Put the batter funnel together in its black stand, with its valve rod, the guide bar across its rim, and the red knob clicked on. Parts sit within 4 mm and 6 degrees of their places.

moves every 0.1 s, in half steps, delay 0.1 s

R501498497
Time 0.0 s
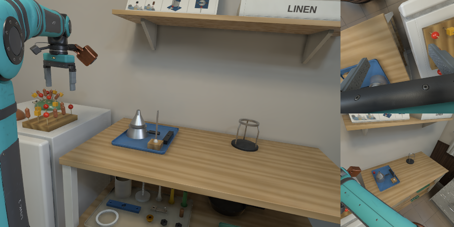C516 R392545463500600500406500535110

E507509
E524532
E548565
E572599
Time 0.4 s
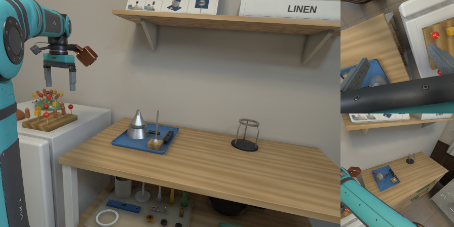C516 R392545463500600500406500535110

E591624
E601637
E600635
E588619
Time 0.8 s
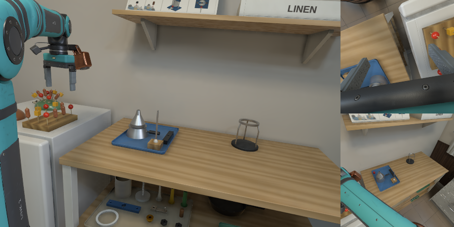C516 R392545463500600500406500535110

E566590
E540554
hold
hold
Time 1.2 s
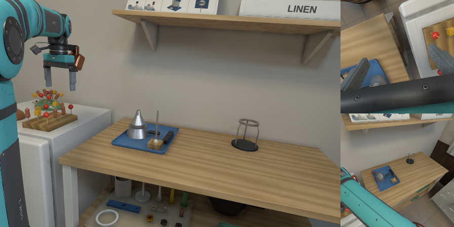C516 R392545463500600500406500535110

hold
hold
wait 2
R509492501501490504493
R522486507503480509484
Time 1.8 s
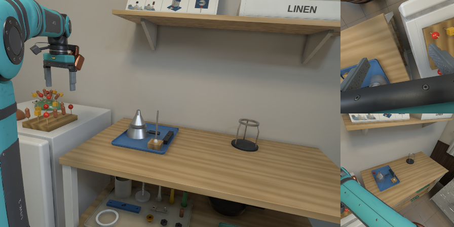C516 R392545463500600500406500534103

R542484517505470515500
R565484525508462518492
R589492538510454520500
R610498545513450520492
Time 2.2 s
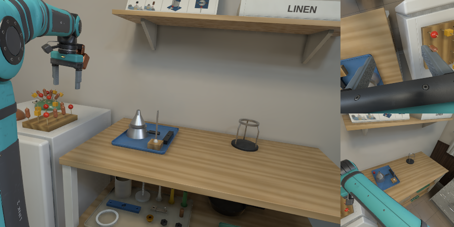C516 R400543467490600502402490515086

R623506552513448520500
R631512554516450521494
R632518553516450520500
R633520553519452519494
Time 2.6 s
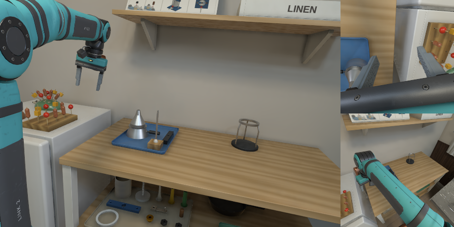C516 R420545476478597505403479486072

R632526553520454517500
R631528556521456517494
R628534555520456516500
R627538554522458517494
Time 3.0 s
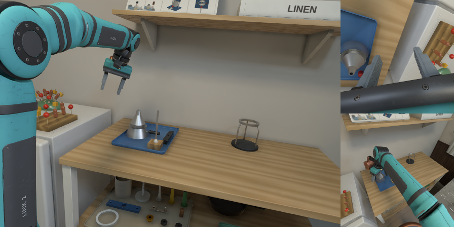C516 R441549485466594508413472460060

R625542553522458514500
R626546553524458515494
R623550552525458516500
R621558552527458515500
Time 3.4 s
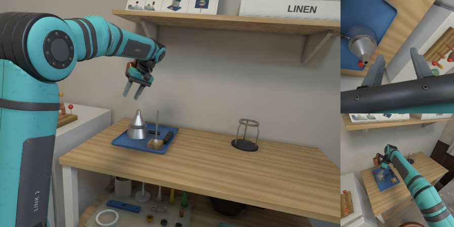C516 R461557494456589511427471438048

R617564550530458515500
R612572549530460515500
R606580548532460515500
R597588544534460514500
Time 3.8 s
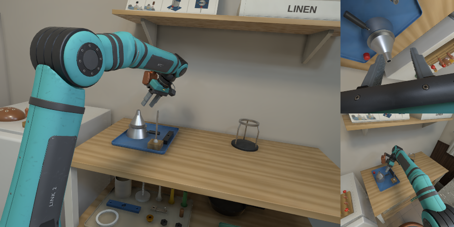C516 R479568502446583513446477419048

R583598538534460516500
R567604533536462514500
R548600525533466513500
R531590517528472510500
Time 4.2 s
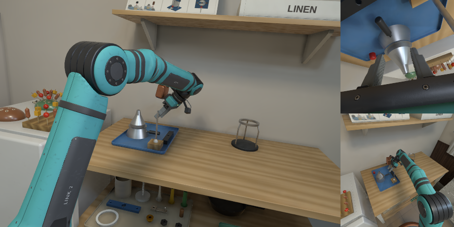C516 R491584508436575516466490406048

R517572511522478507500
R508552506516484505500
R503530503
hold
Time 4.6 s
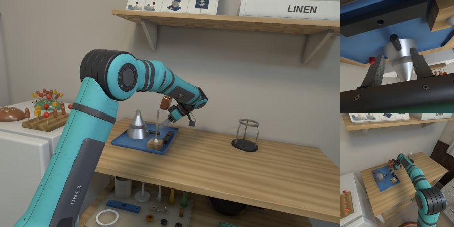C516 R494594510432571516476499403048

hold
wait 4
R497496497
hold
hold
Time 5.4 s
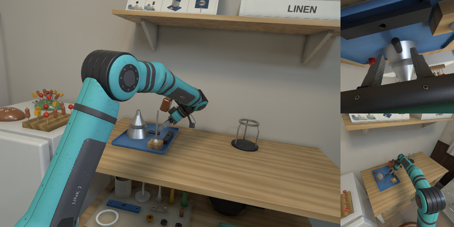C516 R494595510431571516477500403048

R498496499
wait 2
R484510502500500500494
R470526505500500502489
R459536508
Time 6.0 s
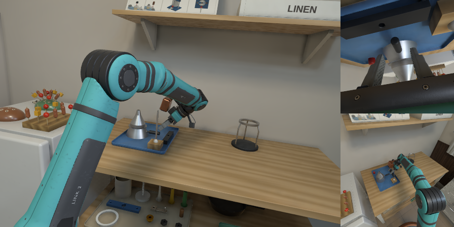C516 R493595510431571516477500403037

R457540510502500500497
R461536507
R465532506502502500497
R468528506
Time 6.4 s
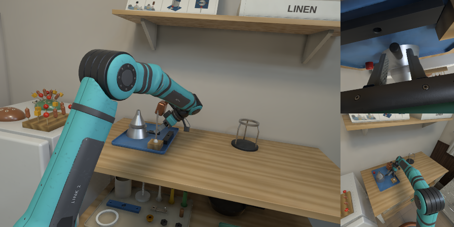C516 R486602511431571517477500403031

R472524505500500500500
hold
R490506500
hold
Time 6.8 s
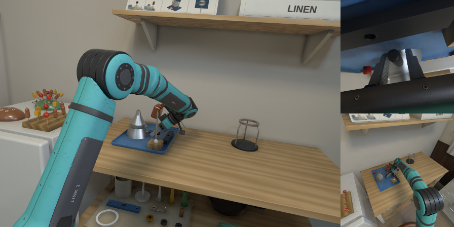C516 R483605512431570517476500403031

hold
R498498500
hold
R498498500500500500469
hold
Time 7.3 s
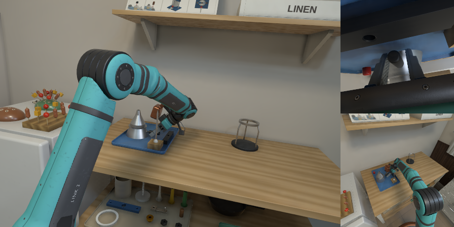C516 R482606512431570517477500403021

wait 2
R500494498
R500474498499500496500
R501452498498500492500
R508434498495498479500
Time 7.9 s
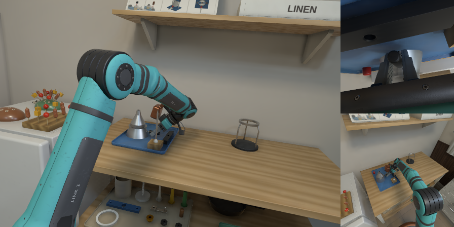C516 R483604512432571516477500403017

R516426496492496465500
R520420499490492449500
R522416499488490439500
R519414502487490433500
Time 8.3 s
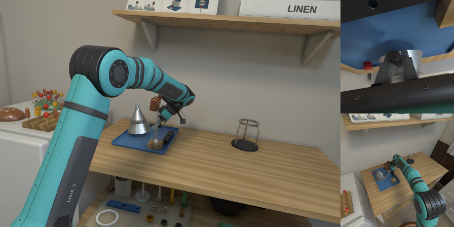C516 R485594512447584511479500402017

R515412503488492429500
R509416504488492427500
R505420505489490427500
R499426506490490427500
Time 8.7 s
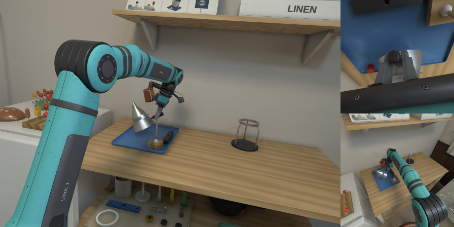C516 R488581513483599503484500401017

R493434507491490427500
R487446508492490424500
R481454508493490424500
R477464507494490424500
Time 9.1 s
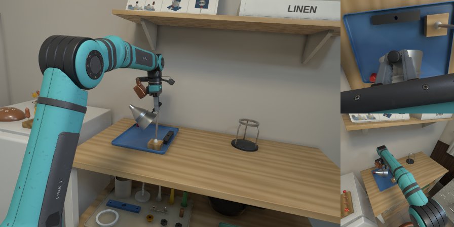C516 R487571514524597497490500401017

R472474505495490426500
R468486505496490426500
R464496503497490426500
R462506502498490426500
